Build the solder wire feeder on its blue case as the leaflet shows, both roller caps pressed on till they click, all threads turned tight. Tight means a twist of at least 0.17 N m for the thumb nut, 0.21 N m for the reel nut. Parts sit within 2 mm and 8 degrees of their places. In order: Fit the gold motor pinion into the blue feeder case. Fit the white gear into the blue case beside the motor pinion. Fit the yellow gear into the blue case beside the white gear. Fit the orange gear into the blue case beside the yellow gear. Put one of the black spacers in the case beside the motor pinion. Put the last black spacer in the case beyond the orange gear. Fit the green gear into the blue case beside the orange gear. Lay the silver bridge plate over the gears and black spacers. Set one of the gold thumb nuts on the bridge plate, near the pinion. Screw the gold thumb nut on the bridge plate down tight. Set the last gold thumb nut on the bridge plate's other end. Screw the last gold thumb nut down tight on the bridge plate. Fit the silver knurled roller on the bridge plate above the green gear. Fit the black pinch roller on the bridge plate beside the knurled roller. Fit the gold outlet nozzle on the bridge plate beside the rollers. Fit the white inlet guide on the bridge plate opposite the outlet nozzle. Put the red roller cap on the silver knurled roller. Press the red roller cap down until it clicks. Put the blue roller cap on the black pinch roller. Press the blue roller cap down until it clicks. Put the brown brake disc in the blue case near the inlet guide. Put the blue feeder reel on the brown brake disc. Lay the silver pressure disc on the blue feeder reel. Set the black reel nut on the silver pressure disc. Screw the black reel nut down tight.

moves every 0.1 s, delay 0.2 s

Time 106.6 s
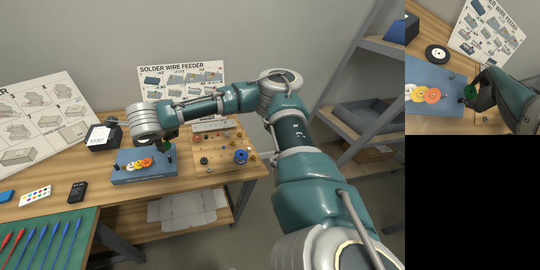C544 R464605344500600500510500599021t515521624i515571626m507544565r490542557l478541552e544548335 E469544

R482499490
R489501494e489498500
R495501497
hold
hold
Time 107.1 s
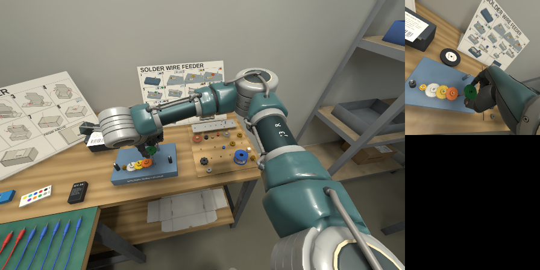C544 R453605339500600500509500600021t515521624i515571626m507544565r490542557l479541552e531549336 E469544

hold
R500500498
R499502499
R499504500
R500505500
R500505499
R500503498
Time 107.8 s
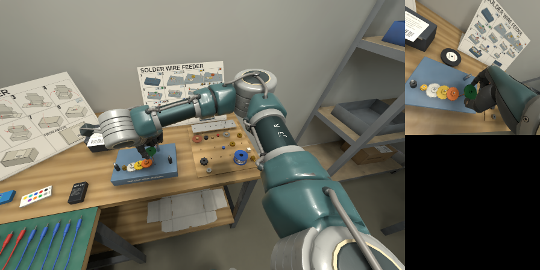C544 R453606340500600500509500600021t515521624i515571626m507544565r490542557l479541552e530549336 E469544

R500502498
R500502499
R500503499
R499503499
R499504499
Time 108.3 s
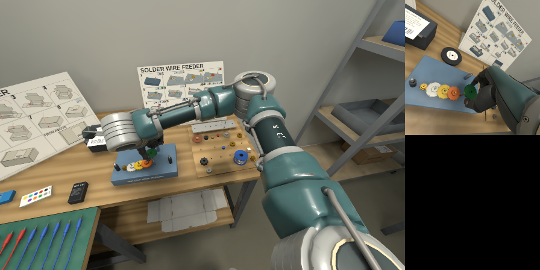C544 R453608340500600500509500600021t515521624i515571626m507544565r490542557l479541552e530550336 E469544

R500505499
R500505498
R500505498
R499505499
R499505499
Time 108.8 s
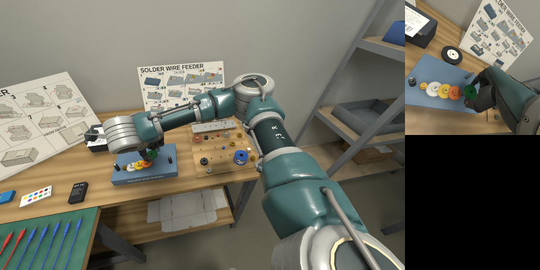C544 R453611340500600500509500600021t515521624i515571626m507544565r490542557l479541552e530551336 E469544

R500504499
R500505499
R500505499
R500505499
R500505499
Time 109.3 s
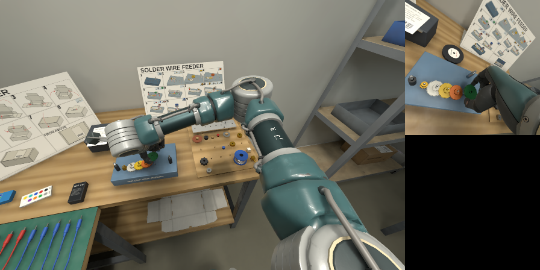C544 R453614340500600500509500600021t515521624i515571626m507544565r490542557l479541552e530553336 E469544

R500505499
R500505499
R500505499
R500505499
R499505499
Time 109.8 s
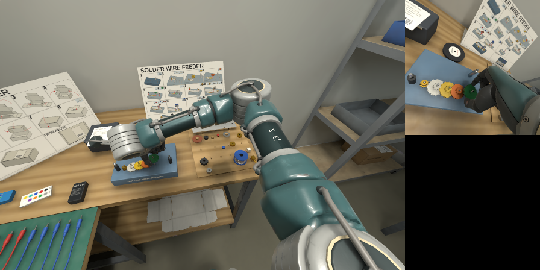C544 R453617340500600500509500600022t515521624i515571626m507544565r490542557l479541552e530555336 E469544

R499505499t501508499i501493498
R500505499
R500505499
R500504498
R500502498
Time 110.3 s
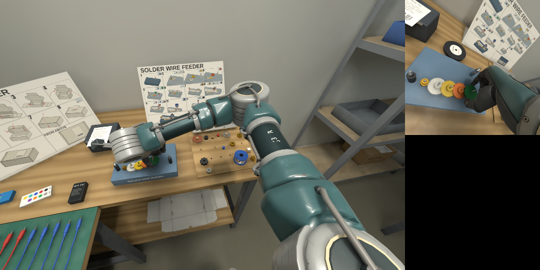C544 R453620340500600500509500600022t515521625i515571625m507544565r490542557l479541552e530557336 E469544

R500501499
hold
hold
Rt501507499i501494499
Rt500502500i500498500
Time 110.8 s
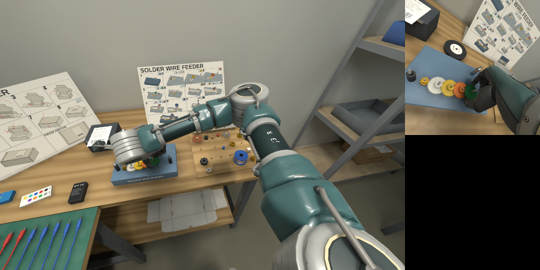C544 R453621340500600500509500600022t515520625i515571625m507544565r490542557l479541552e530557336 E469544

Rt500499500i500501500
Rt500499500i500501500
Rt500498500i500502500
R499499498t500498500i500502500
Rt500495500i500505500m500500502r500499501l500499501e498495500
Rt500496500m500499505r500499502l500498503
R500499499t500498500m500500506r500498506l500498505
Rm500500506
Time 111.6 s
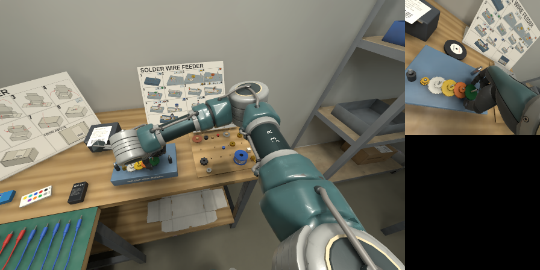C544 R453621340500600500509500600029t515516625i515576625m507544566r490542558l478541552e529556336 E469544

R500498499i500501500m500500504r500499504l500500503
R500491499m500500503r500500502
R500483499r500500502l501500502
R500478499r500500502
R499476498
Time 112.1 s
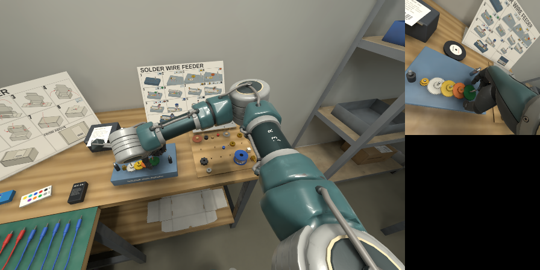C544 R453618340500600500509500600031t515515625i515578625m507544574r490540564l478539558e530555336 E469544

R499480498l500500501
R500487498
R500494499
hold
hold
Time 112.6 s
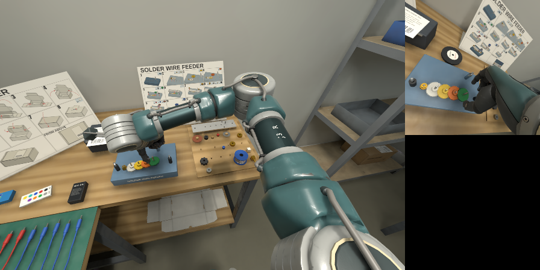C544 R453609340500600500509500600031t515515625i515578625m507544574r490540566l479539560e530551336 E469544

hold
Rt500499500i500502501m500500501
Rt500494501i502508502m499501512
Rt500484501i505514501m498514535
Rt500478499i506521499m499537546
Rt500480497i506519497m501557535
Ri504511497m502546515
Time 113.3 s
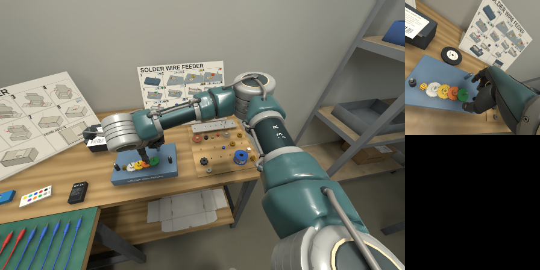C544 R453609340500600500509500600044t515507626i517587627m505545591r490540566l479539560e530551336 E469544

Rm501527502
hold
hold
R500499499t500503501i501502500
R505496504500499500500t500511502i501497500m500494500
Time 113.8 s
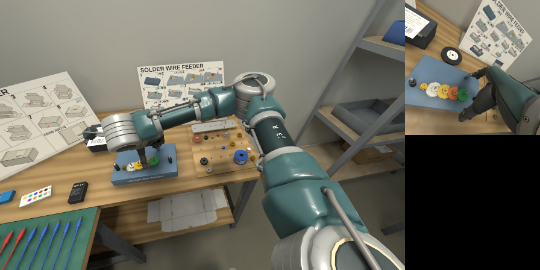C544 R453609340500600500509500600096t515488623i523602626m506605626r490540566l479539560e530551336 E469544

R511493511t500516501i500490500m500488499
R521496520500497500500i500489500
R529501528500496500500t500502500i500496500m500490500e539497497
R534505534500495500500t500501500i500497500
R535505535501495500500t500504500i500500499m500499500
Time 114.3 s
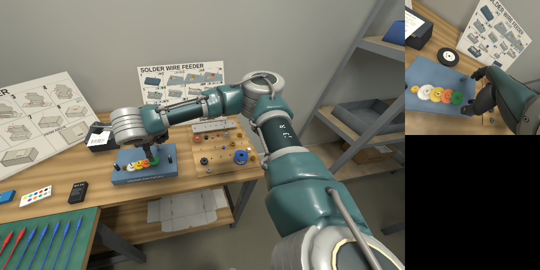C544 R458607345500600500506500600076t515503625i523592626m506596625r490540566l479539560e538550336 E469544

R535508535501495500500t500514500i500496500m500498500r500500499l500500499
R535510535500495500500t499500500i501500500m500499500r499500500l501500500e539505490
R535511535500495500500t500496500i500499500l501500500e537503488
R535511535501496501500r500500501l500500501e532505488
R536512534501496500500e530507487
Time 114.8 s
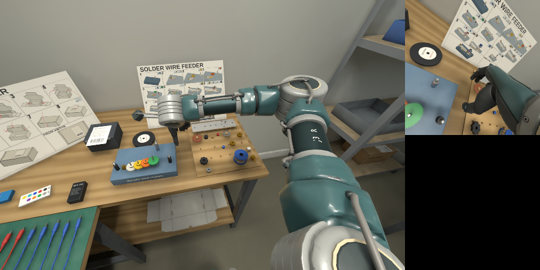C544 R476612364501600499497501600064t515510625i524589626m506590625r490540565l479539559e560552331 E469544

R536510535501495500500
R535512534500495500500
R534511534500496500500
R533511533501496500500
R532510531501496501500e511502494
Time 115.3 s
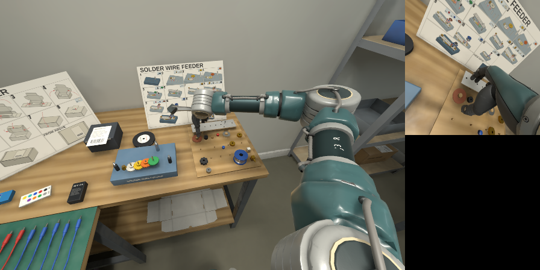C544 R495618383500600500488500599070t515504625i524589625m506590625r490540566l479539560e574554325 E469544

R527508526501496501500
R521505520501497500500
R514504513
R509502508500499500500
R504501503
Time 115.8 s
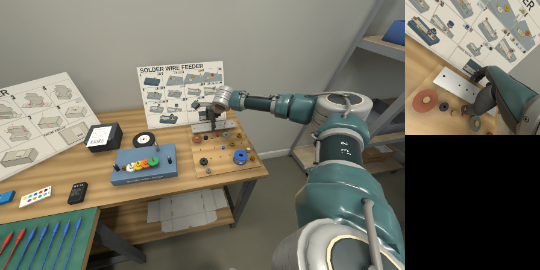C544 R511624398500600500481500598070t515504625i524589625m506590625r490540566l479539560e579556322 E469544

hold
hold
hold
hold
R500507499
R500514499
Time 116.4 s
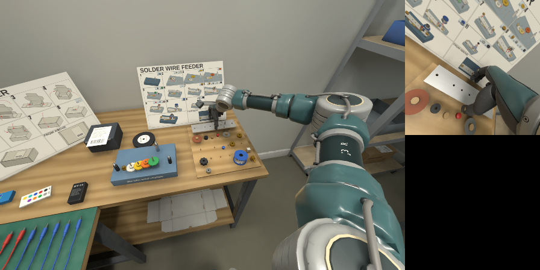C544 R513624401500600500480500598070t515504625i524589625m506590625r490540566l479539560e579556322 E469544

R500514498
R499509498
R500504499
R500501499
hold
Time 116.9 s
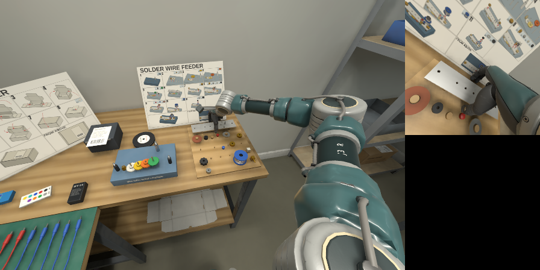C544 R513630401500600500480500598070t515504625i524589625m506590625r490540566l479539560e578558322 E469544

hold
Rt500501500i500497500m500497500
Rt500503500i500495500m500495500
Ri500495500m500495500
Rt500503500i500495500m500495500
Rt500503500i500495500m500495500
Rt500503500i500499500m500495500
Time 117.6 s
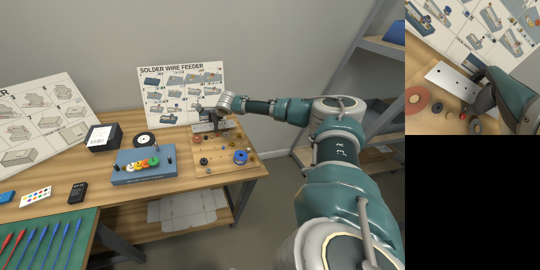C544 R513630401500600500480500598064t515506625i523585625m506585625r490540566l479539560e578558322 E469544

Rt500503500i500501500m500495500
Rt500504500m500499500
Rt500500499i500499500
Rt500509500i500494500m500495499r500500498l500500499
Rt501518498i499490499m500490497r500500497l501500497
Rt501524497i499488499m500487497r500500497
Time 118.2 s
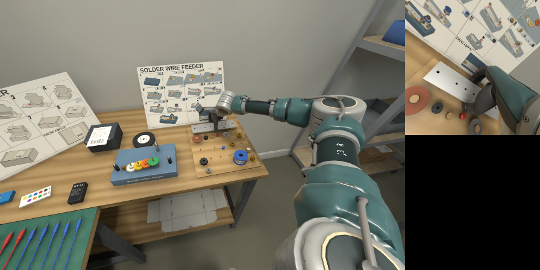C544 R513630401500600500480500598057t515510625i524583625m506581626r490540566l479539560e578558322 E469544

Rr500500497l501501497
Rt501526496i499487499m500485497r500500497l501500497
R499497498r500500497l500500498
R497490496i499488498r500500497l500500498
R493482493r500500497l500500498
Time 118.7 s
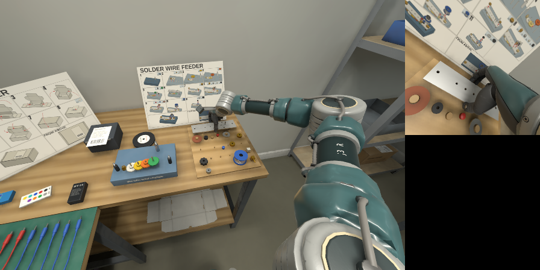C544 R513630401500600500480500598052t515511625i523579625m506579625r490540562l479540556e578558322 E469544

R483478484
R473478474t502527495r500501498l500501498e497492503
R466478468e493491504
R463478467e490493506
R463480466r499501499l500501499e488495507
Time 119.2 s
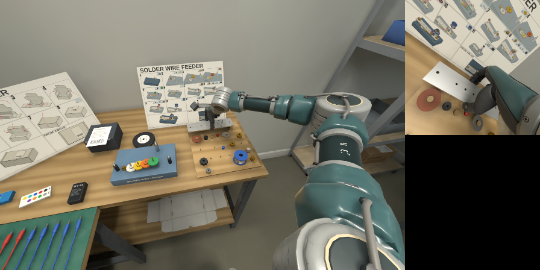C544 R507623395500600500480500598052t515511625i523578625m507578625r490540558l479540553e578556322 E469544

R464480466500501500500e486495508
R464479466e483494509
R463481465r500502499l500501499e479491510
R462486464
R461491464
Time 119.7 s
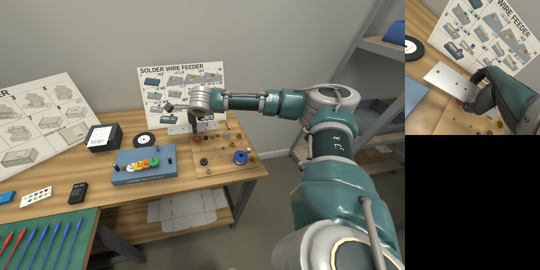C544 R488612377500600501481499598052t515511624i523579625m507579626r490541557l478541551e571553326 E469544

R461495464
R461497463500501500500e464495511
R460497463
R460498463
R462500464
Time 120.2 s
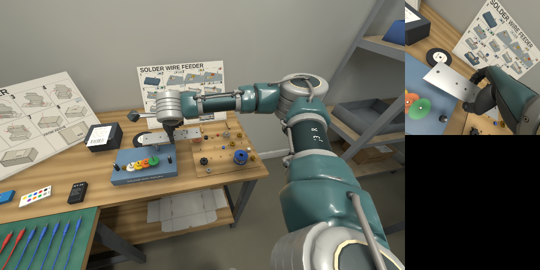C544 R467607359500600501482499598052t515511624i523579625m507579626r490543556l478542551e555549333 E469544

R465500467e458499503
R471502472499500500500e464498501
R477504478
R485506485
R491506491
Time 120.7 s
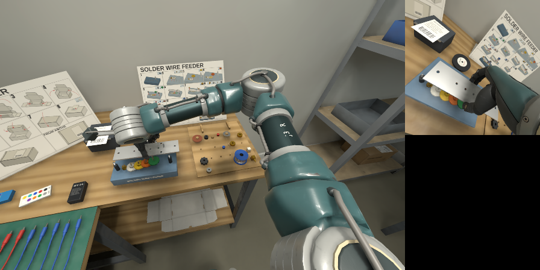C544 R448607342500600500482500598052t515511624i523579625m507579626r490543556l478542551e534548336 E469544

R496502495
hold
hold
R500499499
hold
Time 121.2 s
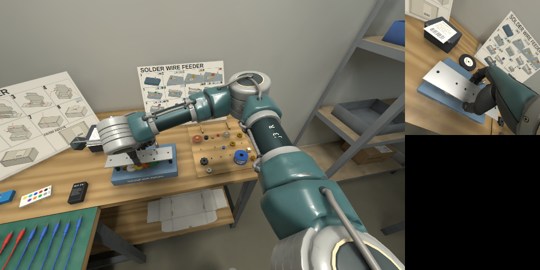C544 R444610337500600500482500598052t515511624i523579625m507579626r490543556l478542551e528550336 E469544

R500501501500501499500
R499503502
R499504501
R500504500
R500503499
R500502499
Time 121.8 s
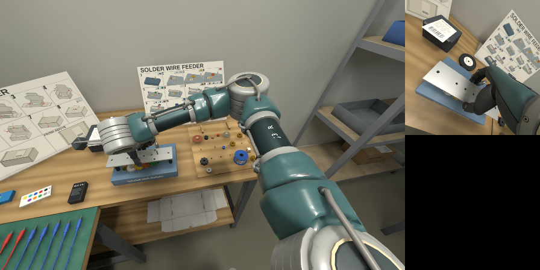C544 R444612338501600500483500599052t515511624i523579625m507579626r490543556l478542551e527551336 E469544

R500502498
R500502499
R500502499
R500503499
R500503499
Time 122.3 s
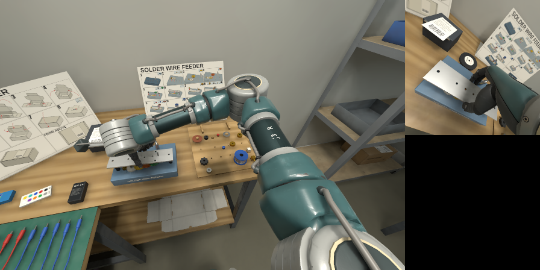C544 R444613338501600500483501599052t515511624i523579625m507579626r490543556l478542551e527552336 E469544

R499503499
R499503499
R500503499
hold
hold
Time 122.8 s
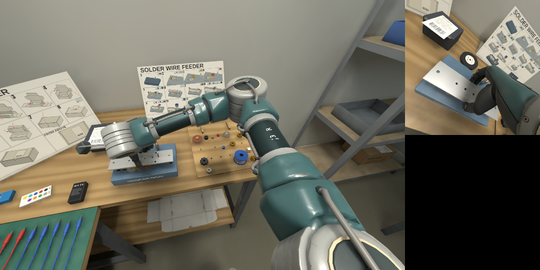C544 R444616338501600500483501599052t515511624i523579625m507579626r490543556l478542551e527553336 E469544

hold
R499500499
R499501499
R500503499
R500503499
R500503499
R500503499
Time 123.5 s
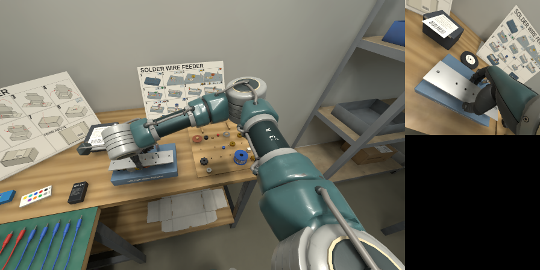C544 R444617338501600500483500599052t515511624i523579625m507578626r490543556l478542551e527554336 E469544

R500503499
hold
hold
R500502499
R500499499
R500497499
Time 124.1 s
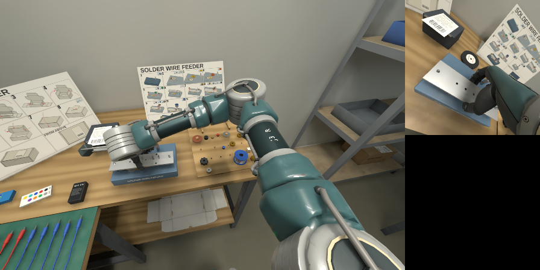C544 R444618339500600500483500599052t515511624i523578625m507578625r490543556l478542551e527555336 E469544

R500495498
R500493498
R500494498
R500496498500499500500
R500498499500500500500
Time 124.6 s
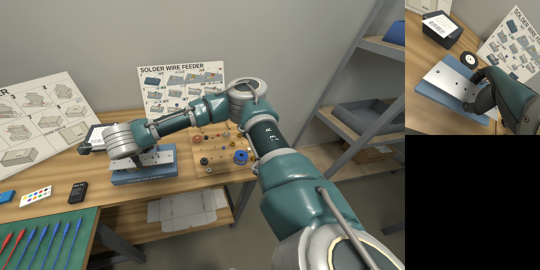C544 R444616338500600500483500599052t515511624i523578625m507578626r490543556l478542551e527554336 E469544

hold
R499500499
R499501498
R500501498t502526496i500489499m498486497
R500502499e500498500
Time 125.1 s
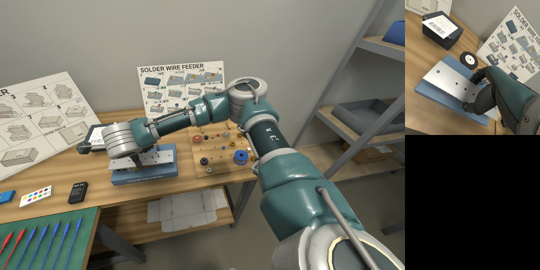C544 R444616338500600500483501599052t516511624i523578625m507578626r490543556l478542551e527554336 E469544

R500501499
hold
hold
hold
R500497499
R500495499
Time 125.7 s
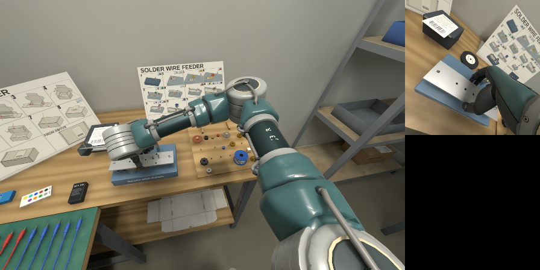C544 R444617338500600500483501599052t516511624i524579626m505578626r490543556l478542551e527553336 E469544

R500493499
R499495498
R499497498500499500500
hold
R499499499501501500500
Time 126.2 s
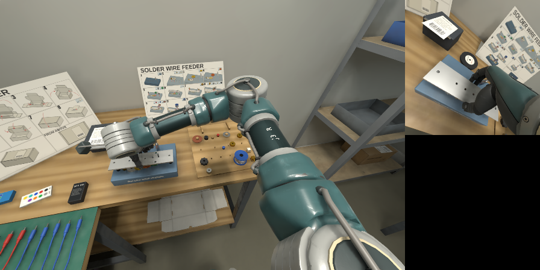C544 R444615338500600499483501599052t516511624i524579626m505578626r490543556l478542551e527553336 E469544

hold
R499500499500500500500
R500501499t501526496m501487496
R500502499
hold
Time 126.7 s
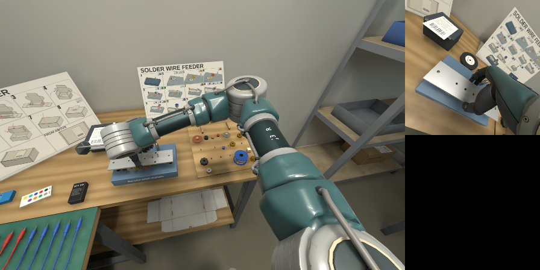C544 R443615338500600500482500598052t516511624i524579626m505578626r490543556l478542551e527553336 E469544

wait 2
R500500498
R500502498
R500503498
R500504499
R500504499
